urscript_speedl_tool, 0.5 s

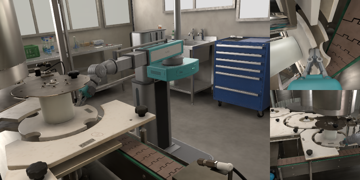R -289 380 968, -43 64 -63, 38 77 52, 0. Camera 371, -3 32 95, 100 8 0

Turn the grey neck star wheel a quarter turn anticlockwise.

speedl(in_tool([0.025, -0.008, 0.009, -0.02, -0.05, -0.05]), a=5)
rq_move(254)
